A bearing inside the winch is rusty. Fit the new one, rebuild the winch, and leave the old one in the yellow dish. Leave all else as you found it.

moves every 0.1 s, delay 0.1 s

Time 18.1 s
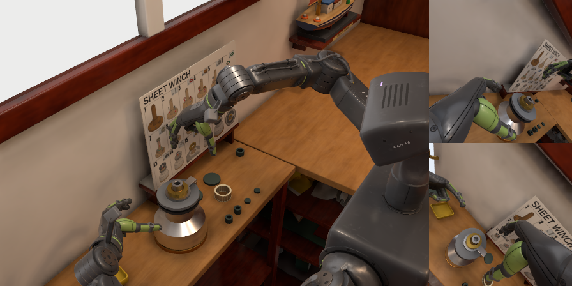C537 R485674472500600500407500537084t515496624i524593626m506597625r490541566l479539560e571640506 L456695436564542564572498430094t515508624i524401625m506398625r490459566l479461560e477689322

R482534485t500505500i500497500m500495500 L512521515t500489502i500504501m500504500r500500498l500500498
R488529490t500501500i500499500m501500500 L511526522t500496501i500502500m500502500r500500499l500500499
R495519496t500509500i500495500m500497500r500500499l500500499 L510528526t500492501i499504501m500505500r500500498l500500499
R500508499t500502500i500499500m500498500r500499500l501500500 L510529527t500505499i500498500m501500500r500500501l500500501
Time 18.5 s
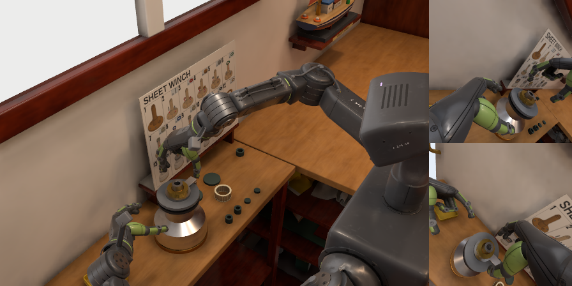C537 R477688466501600500407501538070t515504624i524588625m506590625r490541566l479539560e562646502 L460704442564542564572497430082t515500626i524404626m506401625r490459565l479461559e478693325

Rt500508500i499496500m500495499r500500499l500500499 L509526524
Rt500498500i500501500m500499500r500500501l500500501 L507519518i500497499
Rm500501500 L505513511
Le499501505
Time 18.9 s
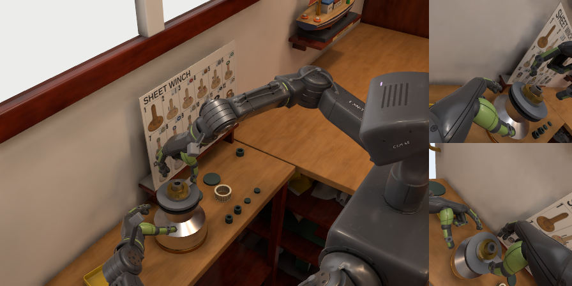C537 R476690466500600500407500538060t515510625i523585625m506586625r490540566l479539559e562648502 L464715452564542564572498430087t515504625i524402626m507402625r490460566l479461559e478700333

Ri500501500m500501500 L502500501
Rr500500499l500500499
hold
R500503500t500505500i500495500m500495500
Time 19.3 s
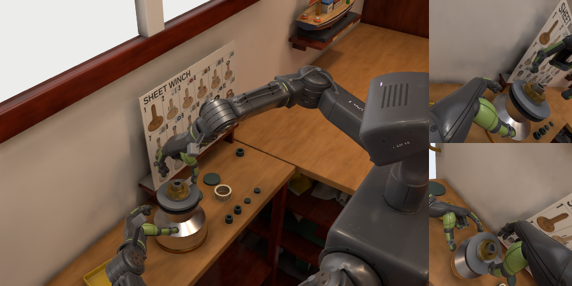C537 R476690466500600500407500538065t515507624i524587625m506588625r490540567l479539560e562648502 L464717453564542564572498430088t515505625i524402625m507402625r490459566l479461560e478700334

R498512499e496504498
R497519497i500495500m500495500e497507499
R497519497t500504500i500495500m500495500
R498515498500499500500t500504500i500495500m500495500
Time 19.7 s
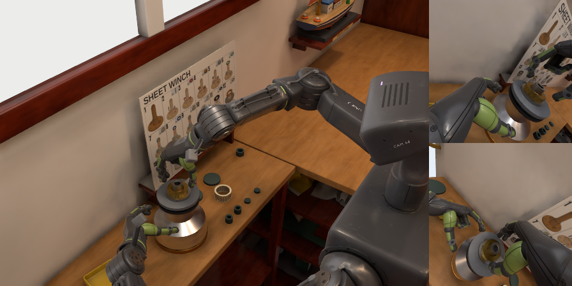C537 R475695465500600500407500538056t515511625i524582625m506583625r490540566l478539559e561649501 L464717453564542564572498430088t515505625i524402625m507402625r490459566l479461560e478700334

R500506499t500504500i500495500m500495500
R501501500500499501500t500499500i500495500m500495500
R501500501500498501500i500495500m500495500
R501499501500498500500t500504500i500498500m500499500
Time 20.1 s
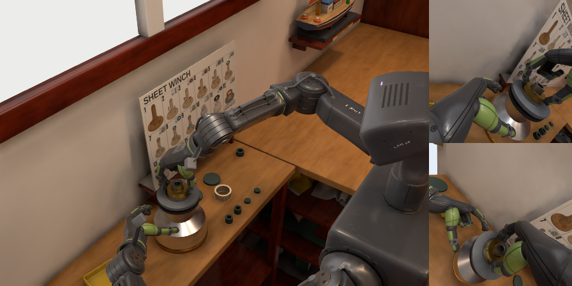C537 R474699464500600500407500536050t515512625i524577625m506577625r490540566l478539559e560652501 L464717453564542564572498430088t515505625i524402625m507402625r490459566l479461560e478700334

R502499500500498500500t501518498i499494499m500495499r500500498l501500499
R502499500500493500500t502530494i499489497m500490496r500500497l501500497
R502499500500483500500t502534492i499486497m500487496r500500497
R501499500500474500500t501534491i499483496m500485495r500500497l501500497
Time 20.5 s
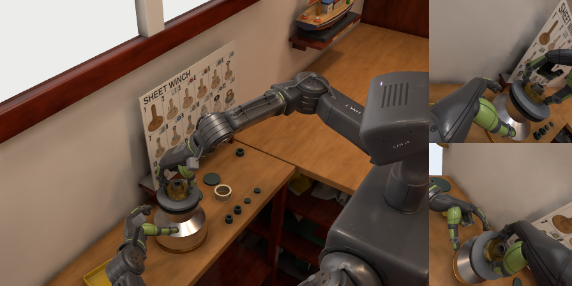C537 R474699464500600500405500531047t516514624i524575625m506575625r490540564l479539558e561652502 L464717453564542564572498430088t515505625i524402625m507402625r490459566l479461560e478700334

R501500499499469500500t498533492r500500497
R501500499499467500500t495532492r500500497l501501498
R501500499500466500500r500500497l500500498
R501500499500473500500e499507500
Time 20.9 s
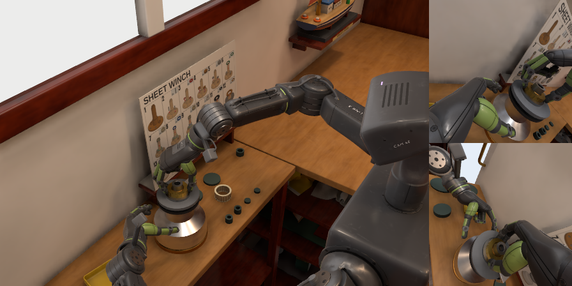C537 R474699464500600500401500488045t519515624i524575625m506574625r490540561l479539555e565656505 L464717453564542564572498430088t515505625i524402625m507402625r490459566l479461560e478700334

R501500500500486500500m500485496r500501497l500500498
hold
hold
Rt499527494i498488498m500488497l500501499
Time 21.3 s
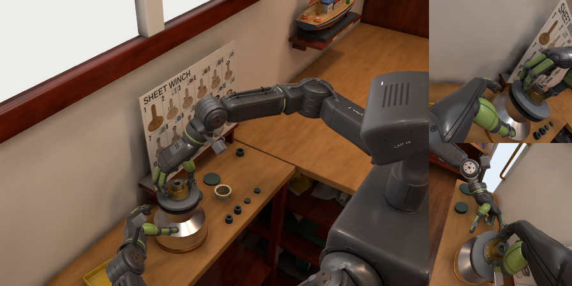C537 R474699464500600500407500464045t515514624i525574625m506575625r491541557l479539552e565658505 L464717453564542564572498430088t515505625i524402625m507402625r490459566l479461560e478700334

Rt500510499i499495499m500495499l500501500
Rt500499500i500501500m500501500r500500501l500500501
Rt500497500i500503500m500503500l500499501
Rt500496500i500505500m500505500
Rt500490499i500514500m500513500r500500502l501499502
Rt500492500i499512500m500510500l501499503
